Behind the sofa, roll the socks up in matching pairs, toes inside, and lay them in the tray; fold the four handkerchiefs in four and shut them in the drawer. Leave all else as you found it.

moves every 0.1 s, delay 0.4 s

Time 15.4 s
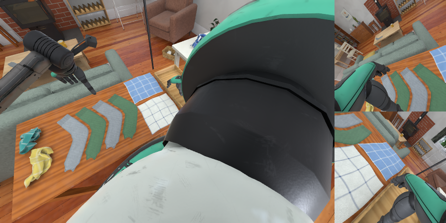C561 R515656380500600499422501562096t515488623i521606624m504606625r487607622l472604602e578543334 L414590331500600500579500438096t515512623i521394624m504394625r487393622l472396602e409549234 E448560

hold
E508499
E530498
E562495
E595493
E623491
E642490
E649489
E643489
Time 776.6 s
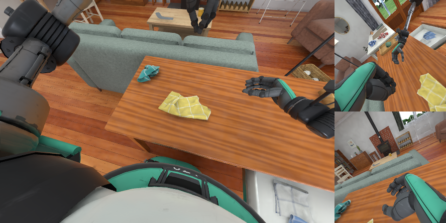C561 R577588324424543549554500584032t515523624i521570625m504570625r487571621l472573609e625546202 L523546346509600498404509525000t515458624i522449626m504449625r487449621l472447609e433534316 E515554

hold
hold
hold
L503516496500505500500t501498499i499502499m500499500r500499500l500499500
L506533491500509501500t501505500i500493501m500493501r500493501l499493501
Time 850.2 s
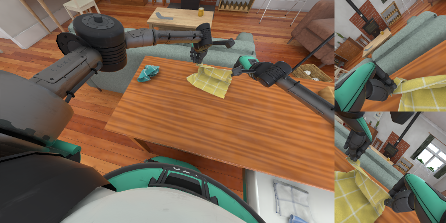C561 R579605360498593537509463593000t515538625i517551625m505547626r487547622l472549609e615564242 L541605385501600508478508403000t513454622i522454624m502449627r487453622l472451609e462539315 E515554

R491509489504501499500 L490508488501502500500
R494506493503501499500 L494505491
hold
hold
hold
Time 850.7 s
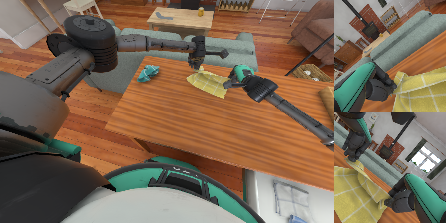C561 R576610355501589545512455589000t515538625i517551625m505547626r487547622l472549609e613570236 L538611380503599511475512404000t513454622i522454624m502449627r487453622l472451609e456540316 E515554

hold
hold
hold
hold
hold
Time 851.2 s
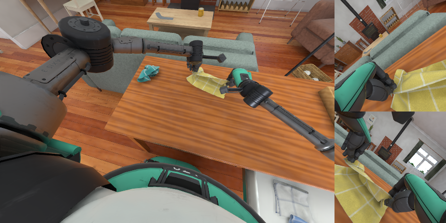C561 R574612353503588547512453587000t515538625i517551625m505547626r487547622l472549609e612572234 L537612377503599512474512404000t513454622i522454624m502449627r487453622l472451609e453540316 E515554

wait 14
R497500495502500500500 L497500496501501500500
R493501490505501499500 L494500493
R491501488506502499500 L493500492501501500500
R492500488506502499500 L494500492501501499500
R493500489506501499500 L494501492501502500500
R494501491506501498500 L495503492
R494502492506502498500 L495504493501501500500
R494505492506503498500 L495506492501501499500
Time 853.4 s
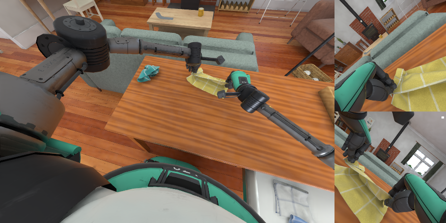C561 R572612350504585552513448584000t515538625i517551625m505547626r487547622l472549609e612574231 L535612375503599513473513405000t513454622i522454624m502449627r487453622l472451609e450540316 E515554

R494508492506503497500 L495508493501501499500
R495510493505502497500 L496510493501501500500e495502499
R497507496503501498500 L498507495e499500500
hold
hold
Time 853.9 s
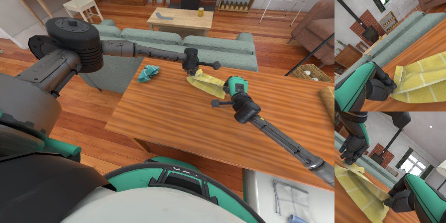C561 R569613345509579561514439578000t515538625i517551625m505547626r487547622l472549609e609579225 L532614371504599515471515406000t513454622i522454624m502449627r487453622l472451609e446541316 E515554

hold
hold
hold
L500500500
hold
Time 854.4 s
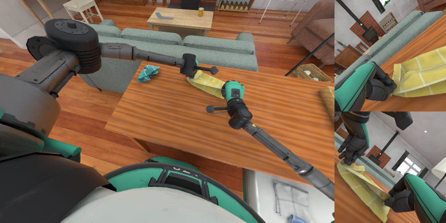C561 R568615343512576564514435574000t515538625i517551625m505547626r487547622l472549609e606582223 L531617369505599515470516406000t513454622i522454624m502449627r487453622l472451609e445541316 E515554

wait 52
R500500500
R499503500499501501500 L499502500499501500500
R498507500 L498505500498501500500
R498508500498501500500e498501504 L498506501498501501500
R497508501498501500500e499500504 L498506501498501501500
R498508501498501501500 L498506500497501501500
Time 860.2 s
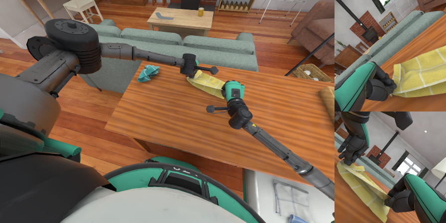C561 R568615344512576564514435575000t515538625i517551625m505547626r487547622l472549609e606582223 L531617370505599515470516406000t513454622i522454624m502449627r487453622l472451609e445541316 E515554

R498508500498501501500 L498506500
R499505499 L499503500499500500500
hold
hold
hold
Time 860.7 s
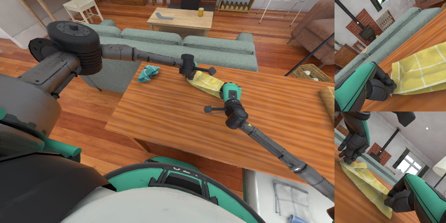C561 R567620344512578561516437576000t515538625i517551625m505547626r487547622l472549609e605583225 L530620370504599511468512406000t513454622i522454624m502449627r487453622l472451609e445542316 E515554

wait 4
Rt502522492i503486495 Lt504488495m502508496
Rt502513494i503493497m499502498r500506501l499505501 Lt504496498i499501499m502501497r500494501l499494501
Rt500498498i502508500m499511500r500513501l499515501 Lt503510501i500490501m501491498r500488500l499486501
Rt499488499i500517500m499519500r499522502l500517500 Lt502519502i499480501m501485498r500484500l499484501
Rt500486500i500518500m500518501r500515499 Lt503520502m501485499r500483501l501485500
Rr501509499 Li499486500m500491500r500489500l501493499
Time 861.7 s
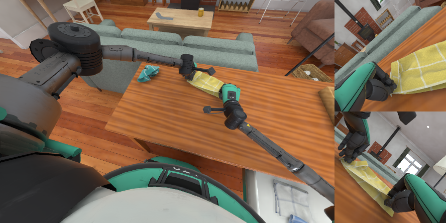C561 R567621344513579561517438577000t515538625i518551626m505547626r487547622l472549609e604584225 L530621370504599510468511406000t513454622i522454624m503449627r487453622l472451609e445543316 E515554

Rt500491501i500505500l501505500 Lt500505500l501495499
Rt500492501 Lr500499499
Rt500491502i500499500 Lt500499500
Rt500490502
hold
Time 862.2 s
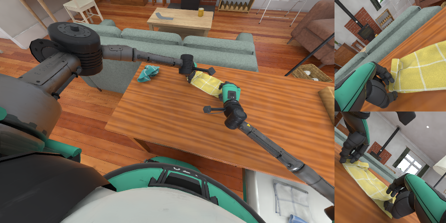C561 R567621344513578561517438577020t515531623i521567626m504566625r487567622l472566610e605584225 L530621370504599510468511406025t515474624i521434625m504432625r487433623l472432609e445543316 E515554

R499502500t500490502
Rt500489502
hold
R500503499t500489502
hold
Rt500488502
Rt500488501
Rt500487501
R499504499
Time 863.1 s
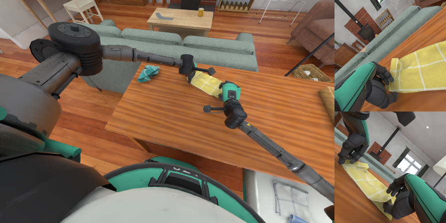C561 R567620344513578561517438577024t515529624i521567626m504568626r488568622l473570610e605584225 L530621370504599510468511406026t515474624i521433625m504432625r487432622l472430609e445543316 E515554

R498505496499500500500 L499498501
R497506494t500487502 L497495502499500500500
R496504493 L495493502
R496502493t500486502 L494492502
R496501493 L494493502
R496500494t500486501 L495492502
R496499494 L495492501
R496498494 L495492501
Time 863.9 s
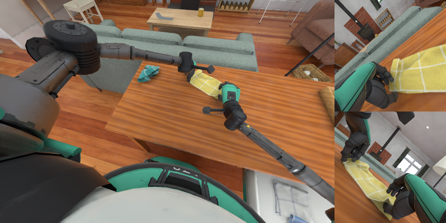C561 R566620342513578561517438577025t515527624i521567626m504568626r488568622l473570610e605584224 L529619370504599510468510406026t515474624i521433625m504432625r487432622l472430609e444542316 E515554

R496497494t500492501 L495492500
R496497495t501496501 L495492499
R496496495t501499501 L495492499
R497495495t501502500 L495492499
R497494495t500507499 L495492499e495492500
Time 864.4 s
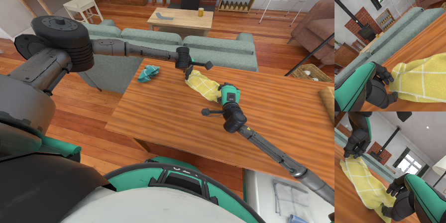C561 R564618339513579560517438577033t515519625i521567626m504568626r488568622l473570610e605584223 L526615371504599510468510406026t515474624i521433625m504432625r487432622l472430609e440540316 E515554

R497495496t500509499 L496492499
R498497498 L498495499
hold
hold
R500499500499499500500 L500500500501501500500t500502500i500499500m500499500r500498500l500499500
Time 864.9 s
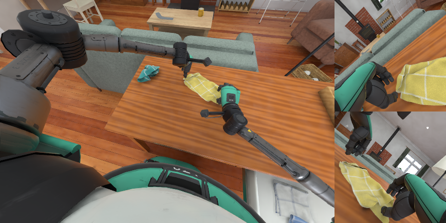C561 R562616336513579560517438577032t516520625i521567626m504568626r488568622l473570610e606583221 L523610370504599510468510406026t515474624i521433625m504432625r487432622l472430609e437537316 E515554

R497497501498499501500t499495500i500506500m500505500r500506500l500506500 L501499500502505501500t500507500i500493500m500493500r500493500l500493500
R494495502497498501500t499491500i500510500m500509500r500510500l500510500 L503499500504509502500t500513500i500488500m500488500r500489500l500488500
R492494502496498500500 L505498501505511502500t500515500i500485500m500485500r500488500l501488500
R493495502495497500500 L506499500505511502500r500489500
R493496503495497501500 L507499500504511502500
R493497503496497501500 L507499499504512503500l500498500
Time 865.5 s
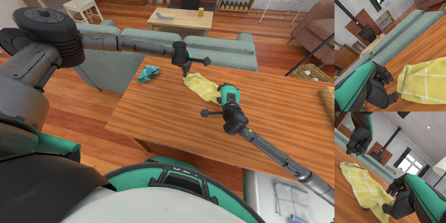C561 R562615336512579560516439578027t516525625i521567626m504568626r488568622l473570610e606583222 L523610370504599510467511406028t515475624i521432625m504432625r487431622l472429609e436536316 E515554

R493497502496498501500 L508499500505512503500l500498500
R493498502496498501500 L508500500505511502500l499498500
R493499503496497500500 L509501499505511501500l499498500e504498501
R494500504495497500500 L509502499506511501500
R494501504495497501500 L511503499507511501500l500499500
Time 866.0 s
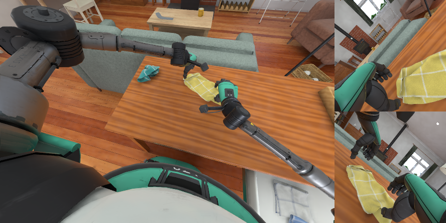C561 R557613338508584553513446583045t514517625i521577626m504577626r488578622l473580610e606582225 L526609371502598518446516417059t515490624i521416625m504416625r487415622l473416609e436535316 E515554

R495501504496497501500 L512505498507511500500
R495503504496497500500 L513508497506511500500
R495504504496497500500 L515510498506510500500
R495505504495497501500 L516511498507510500500
R496505505496497501500 L515511498507510500500
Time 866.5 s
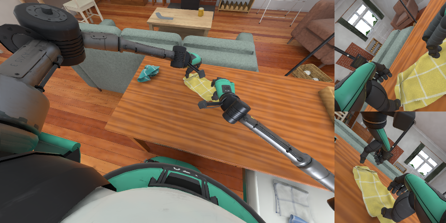C561 R554613339505588546509453588045t514517625i521577626m504577626r488578622l473580610e606581230 L531609371503596529430522432060t515491624i521416625m504416625r487415622l472413609e438535316 E515554

R497503503 L509506498504506500500
R499501501499499500500 L503502499
hold
hold
R500500500 L500500500
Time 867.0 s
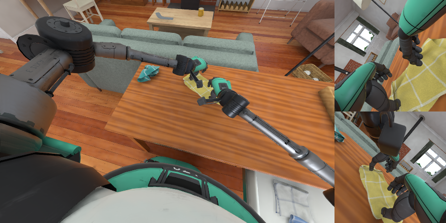C561 R551616341502592540504460592045t514517625i521577626m504577626r488578622l473580610e605580234 L539615370509592539418529450060t515491624i521416625m504416625r487415622l472413609e441541316 E515554

R500502500 L500502500
R499505500 L500504500
R499506500e500500501 L500504500
R499505500 L500504500
R500505500 L500504500
